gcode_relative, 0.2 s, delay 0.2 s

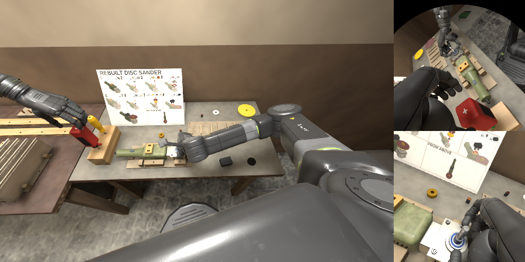R 391 -33 70, 8 33 -94, 96 -27 -1, 25, tips 16 19 107, 16 75 108, 6 44 74, -10 40 66, -21 39 60. L 494 319 251, 0 0 -100, 35 94 0, 62, tips 15 -8 124, 21 -85 125, 4 -86 125, -12 -86 122, -28 -88 109. Base. Head -17 53. Camera 66 -21 640, 56 -18 -81, -30 -95 0

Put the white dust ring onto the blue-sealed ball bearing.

T1 G91 G1 X24.9 Y-32.6 Z-3.9 A-2.2 B0.1 C0.0 S29.2
T2 G91 G1 X0.0 Y0.0 Z0.0 A0.0 B0.0 C0.0 S62.3
